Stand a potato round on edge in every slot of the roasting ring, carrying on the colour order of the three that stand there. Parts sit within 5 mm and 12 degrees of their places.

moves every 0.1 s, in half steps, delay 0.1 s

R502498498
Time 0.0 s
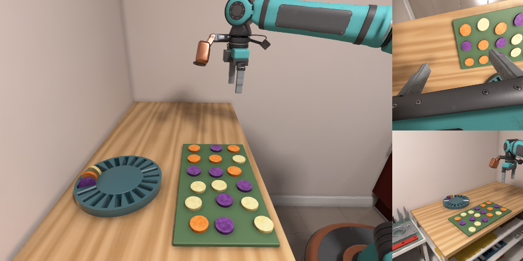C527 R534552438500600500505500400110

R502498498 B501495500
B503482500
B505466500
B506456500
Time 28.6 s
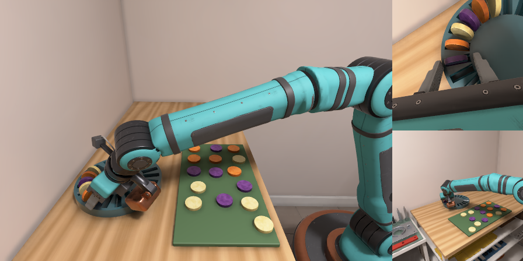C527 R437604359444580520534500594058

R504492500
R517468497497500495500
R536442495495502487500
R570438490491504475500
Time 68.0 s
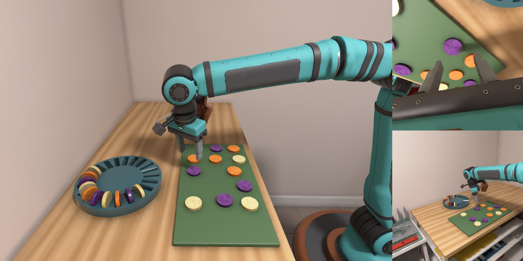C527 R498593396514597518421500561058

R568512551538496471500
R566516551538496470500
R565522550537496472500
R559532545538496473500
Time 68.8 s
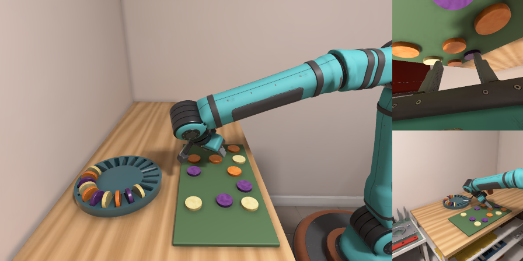C527 R518601412540573556418500558058

hold
hold
R500518500510500493500
R499534498519498487500
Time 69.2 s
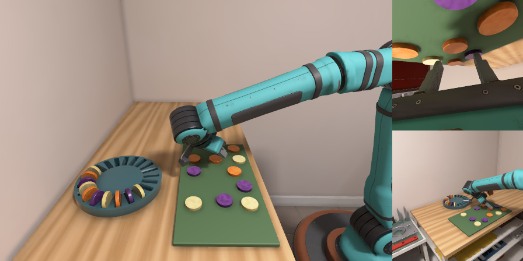C527 R519602413541571558418500558058

R499538498517498488500
R499526498510500493500
hold
hold
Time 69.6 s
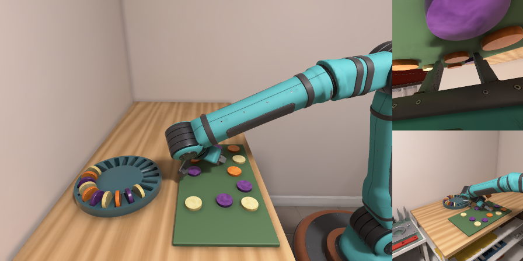C527 R518607412544563564418500557058

hold
R503498501500500500482
hold
hold
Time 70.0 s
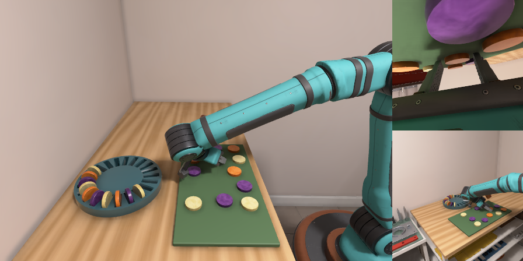C527 R519608412545563564418500558050

hold
R499494498498500501500
R493474494490498506500
R485452489482496514497
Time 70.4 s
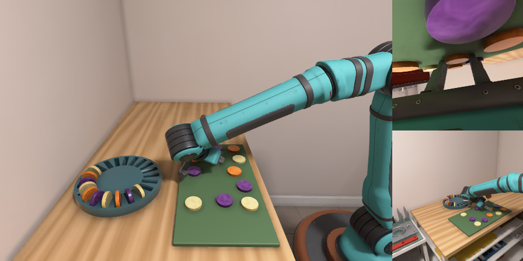C527 R519608412545563564418500558042

R474442478472496520500
R462444470467494525500
R451456462463494524500
R446464460463494525500
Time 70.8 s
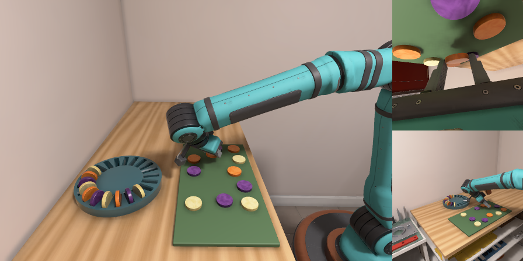C527 R515600409537575555417500556042

R442470457461494526500
R441474456461494526500
R442476454460494524500
R442478454461494525500
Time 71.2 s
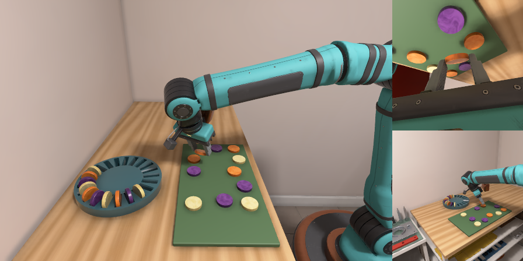C527 R505594402523590537415500553042

R441480455460494523500
R440484453460494523500
R439486452460494524500
R438490453460494522500
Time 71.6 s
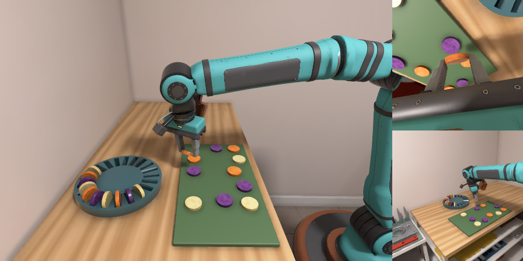C527 R494591394509598515413500549042

R438490453460494523500
R439494453459494521500
R438494452459494522500
R439498451459494520500
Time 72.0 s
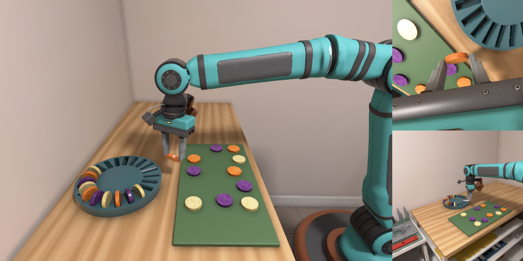C527 R483590386496600492411500546042

R438502450459494521500
R438508453458494519500
R443518455458494520500
R451528462460496519500
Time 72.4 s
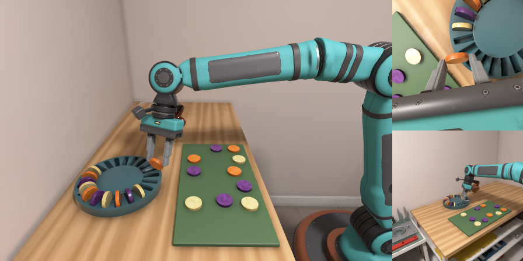C527 R472590378485594468410500543042

R468524475473498514500
hold
hold
R503498498498500501500
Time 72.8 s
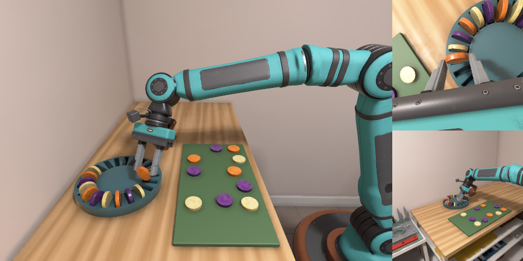C527 R465594373479585452409500541042

hold
R502500499
R503502501498500501500
R503524501487500506500
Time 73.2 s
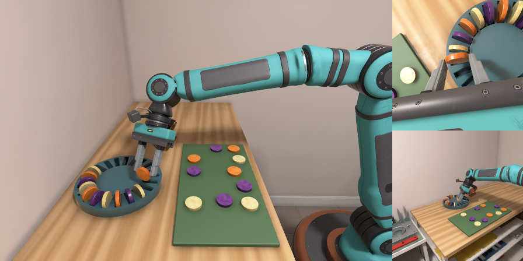C527 R465594372478585452409500541042

R503544501478500510500
R503552501479500509500
R501542502
R503526501
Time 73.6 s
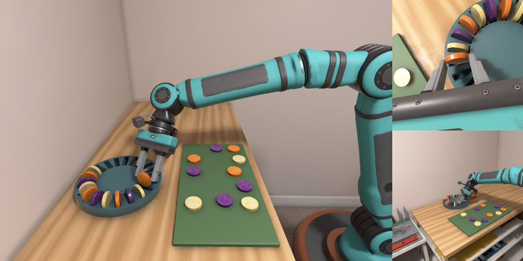C527 R465600373475579444409500541042

R502514499498500501516
R502504499
hold
hold
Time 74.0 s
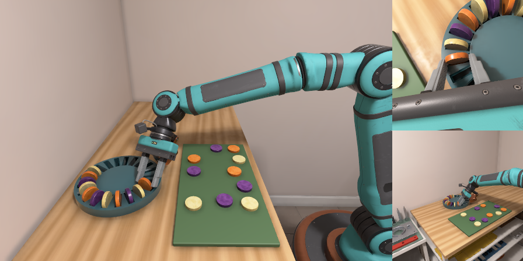C527 R465604373474577442409500541042

hold
hold
R502492499502500499500
R506470501508500497500
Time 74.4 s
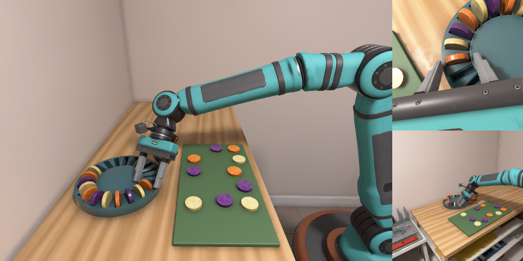C527 R465604373474577442409500541058

R511448505515500494500
R519442511525500490500
R528452517533498485500
R536466522540498481500
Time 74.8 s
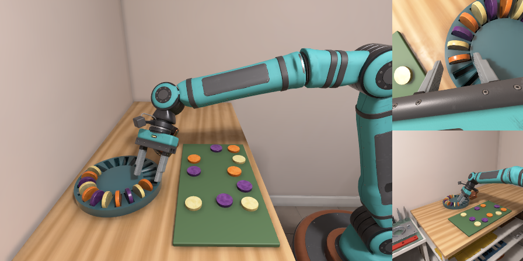C527 R467598374477582448409500541058

R540476526542500480500
R544484527544500480500
R545488529545500481500
R545492527545498482500
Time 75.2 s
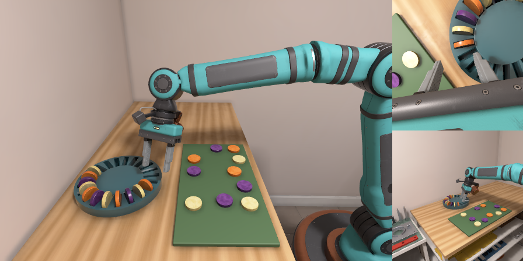C527 R473593378487594469409500540058

R545494528544498481500
R546498528543498483500
R544500528544500481500
R545502528544500480500
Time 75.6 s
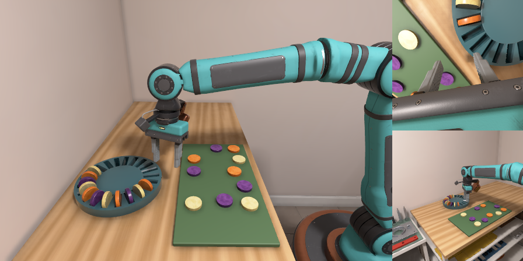C527 R480593383498600495408500540058

R544504527544500481500
R544506528544500480500
R545508528544500481500
R544510527544500480500
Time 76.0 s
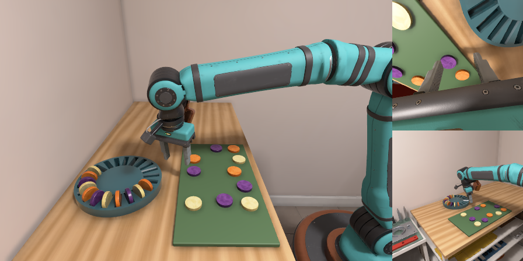C527 R488594388509598520408500540058

R543514526542498481500
R541518525542498480500
R538520524542498481500
R532528520545500482500
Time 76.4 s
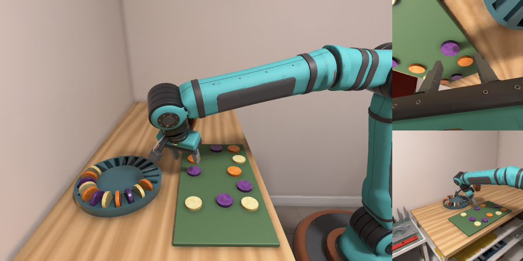C527 R495596392519588544408500539058

R524530515541500483500
R516524508530500487500
R509512504
hold
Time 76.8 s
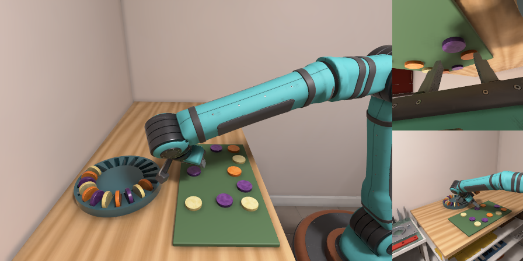C527 R499601395527572564408500539058

hold
hold
R502516500511500496500
R502534500519500494500
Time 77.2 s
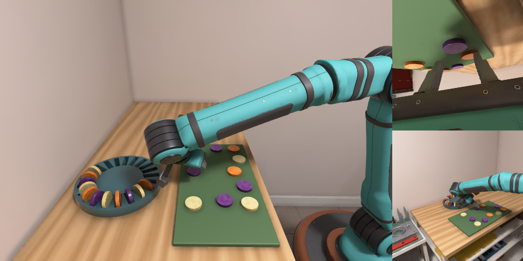C527 R500602395528571565408500539058

R500538500519500492500
R500524500
R502508502
hold
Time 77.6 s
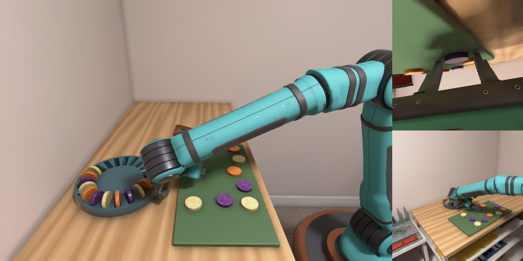C527 R500607395530563571408500539058

hold
R502498500500500500482
hold
hold
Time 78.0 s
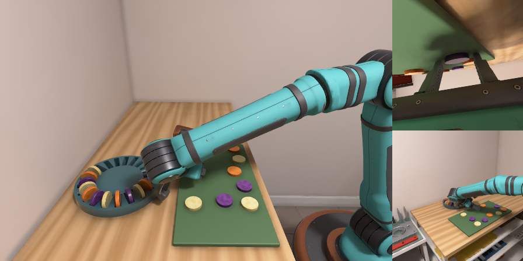C527 R500608395530563571408500539047

R502498502
R496484503494502503500
R484460503485502507500
R468442502474504513496
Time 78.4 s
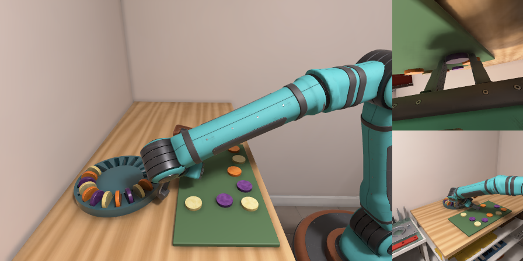C527 R499607395530564570408500539043

R449440500465504517500
R433452500461504518500
R424462501459504520500
R420468502459504519500
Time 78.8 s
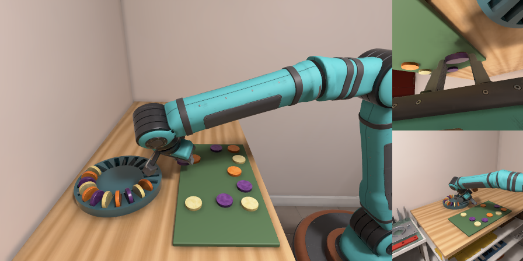C527 R490597395525580555409500542043

R419470501458506520500
R418476500458506521500
R416478500459506522500
R417480500461504522500
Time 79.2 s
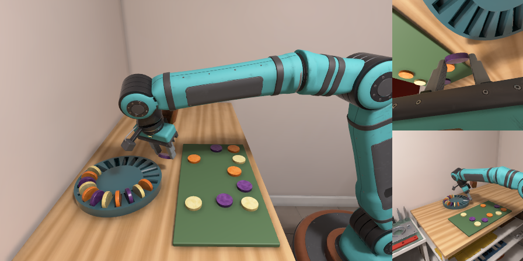C527 R476593395517593533411500545043

R416482500459504522500
R416484501460504523500
R414488499460506522500
R415490498459506522500
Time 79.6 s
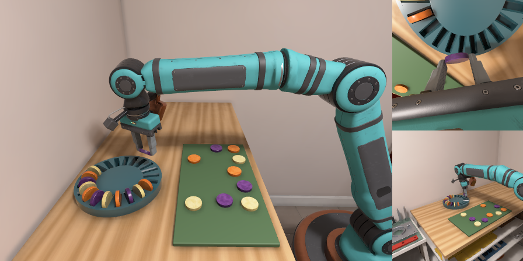C527 R461590395505599509412500547043

R414492499460506523500
R415494499461506524500
R414496499461506525500
R414498497461504524500
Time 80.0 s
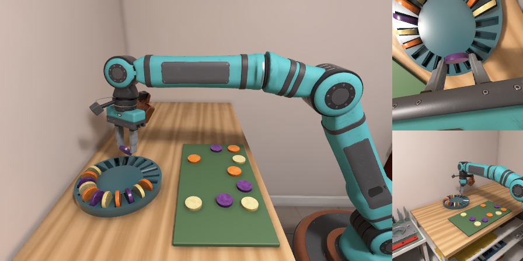C527 R446589395492599486414500550043

R414504497461504524500
R419512496461504525500
R426524497462506523500
R445524497469506519500
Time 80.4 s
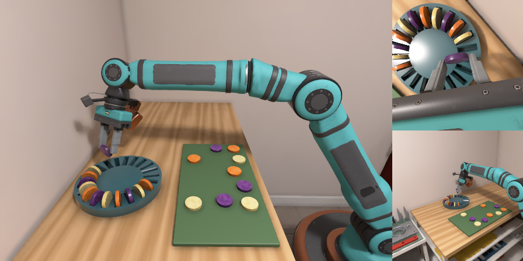C527 R431591395478591464415500552043

R469518500482504512500
hold
hold
hold
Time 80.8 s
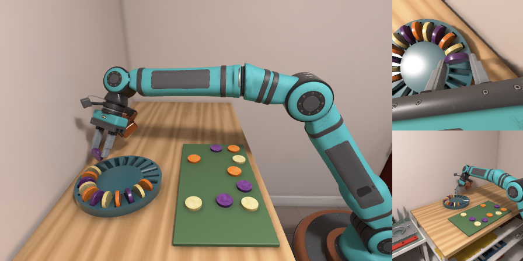C527 R425594395471585455416500554043

hold
hold
R503498497
R503498495
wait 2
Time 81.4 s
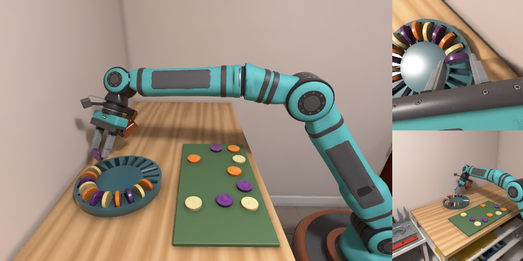C527 R425594394471585455416500554043

hold
hold
R504522499491500505500
R504546499484500509500
R503554500484500509500
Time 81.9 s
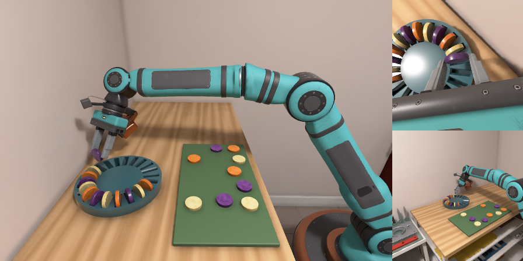C527 R425595394471584455416500554043

R503544500
R501526499
R503514497500500500515
R501504499
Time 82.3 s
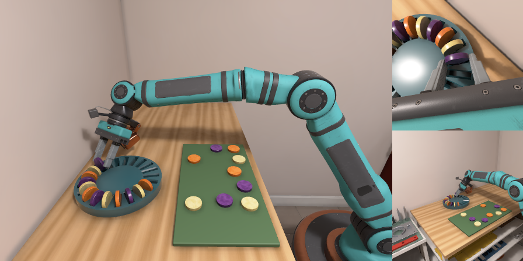C527 R425603394468579449416501554043

hold
hold
R504492499503500500500
R513468502506500497500
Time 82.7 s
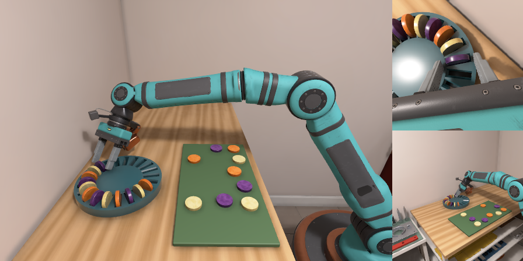C527 R425604394468579449416501554058

R525444504513502494500
R546436509522504485500
R567450515531504480500
R581466518537506475500
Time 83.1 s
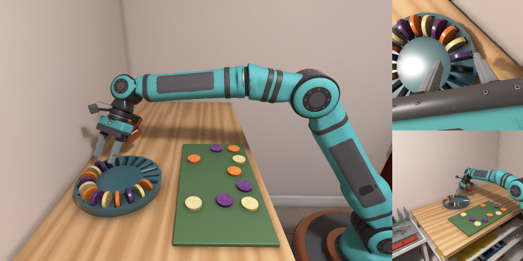C527 R429598395470584454416500555058

R588478521538506474500
R589484520540506473500
R589490521539506472500
R591492520539506472500
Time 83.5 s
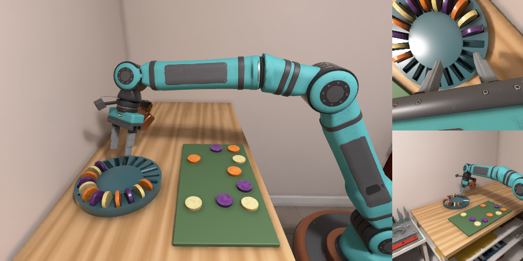C527 R443593399482595474418500558058

R590496521538504471500
R592496521538504471500
R591498522538506470500
R590502519538506471500
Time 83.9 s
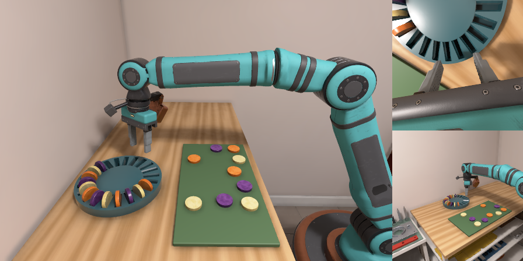C527 R458592403498600497420500560058

R590502520537506469500
R590506520537504470500
R588506520537506469500
R590510520537506469500
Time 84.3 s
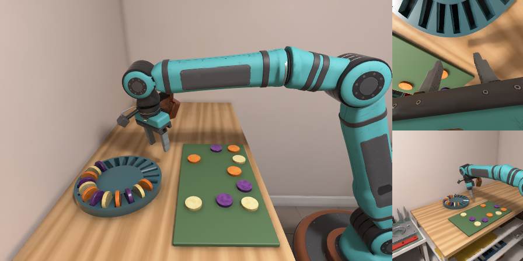C527 R473593406515597518422500563058

R590512521536506468500
R588516520536506468500
R586520517535506469500
R579530515534506468500
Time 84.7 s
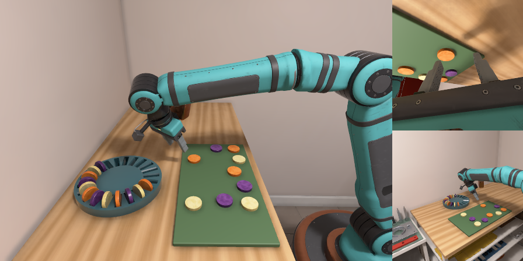C527 R488595410532587537425500566058

R566536514531504471500
R543530508522502479500
R522516505511502488500
R510504501
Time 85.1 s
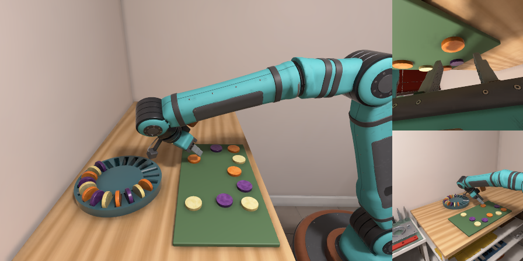C527 R499601412547572551426500568058

hold
hold
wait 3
R501498502
hold
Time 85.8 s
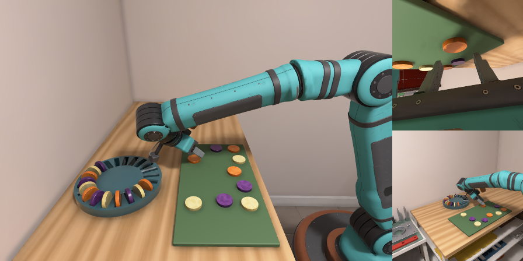C527 R500601412549571552427500568058

hold
hold
R502516499507500493500
R503534498515500486500
R501538497515500486500
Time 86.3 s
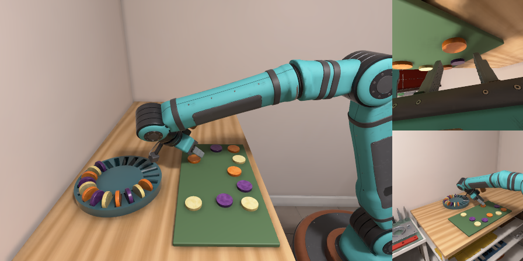C527 R500602413549570552427500568058

R502526499
hold
hold
hold
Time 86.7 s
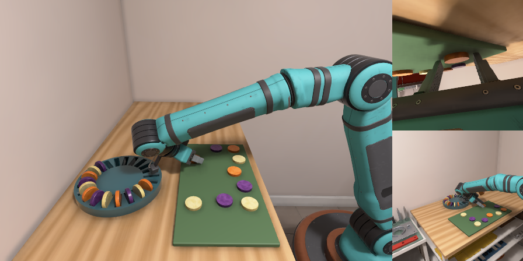C527 R500607413553563557427500568058

R502498499500500500482
hold
hold
hold
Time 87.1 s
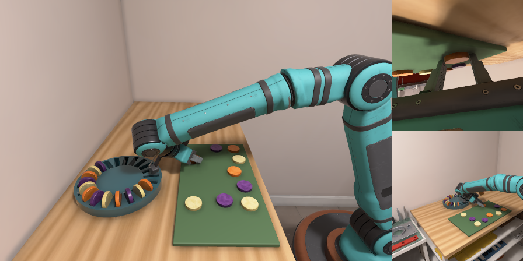C527 R500607412553563557427500568045

R497484499496500505500
R486462496488500512500
R471444494480502521497
R454442493472502526500
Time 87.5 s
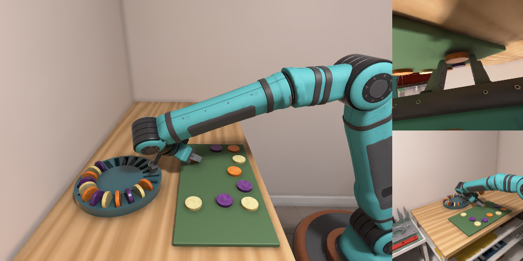C527 R499605412552566555427500568042

R440450490469504530500
R429460489467504530500
R425466485468504531500
R424472485468504532500
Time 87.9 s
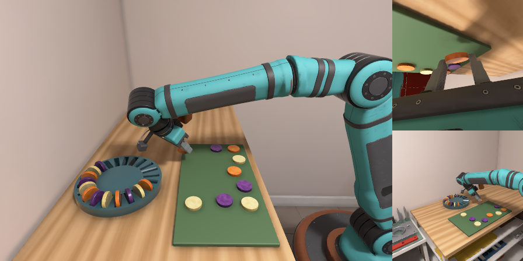C527 R490597411540581541428500570042

R425474485468504534500
R423478485468504534500
R422480486468502533500
R420484486469502534500
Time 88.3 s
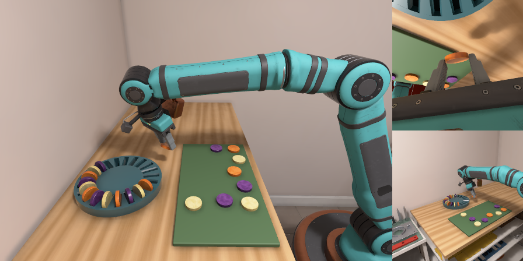C527 R476592408525594524430500572042

R420486485468504533500
R420486484469504534500
R420488483470504535500
R419490482469504534500
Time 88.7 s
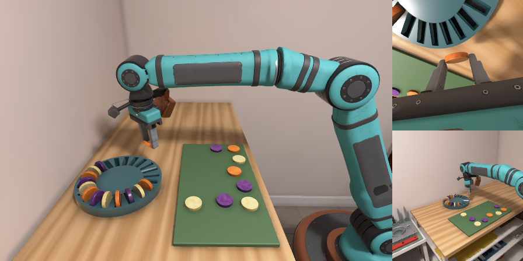C527 R462590406506600505431500573042

R419494481470504535500
R418496483469504534500
R419500484469504537500
R420504484468504536500
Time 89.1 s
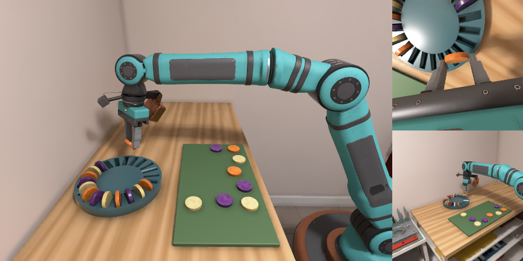C527 R448589403486598488433500574042

R422514483470504535500
R429526485471504533500
R448528488476502527500
R471518493
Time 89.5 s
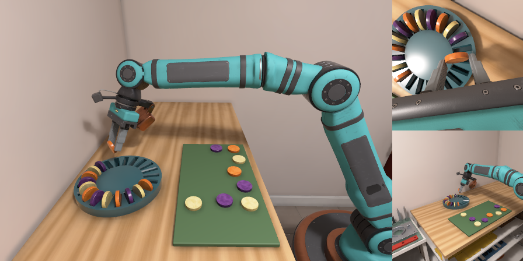C527 R434591400467590471435500576042

R492504495495500508500
hold
hold
hold
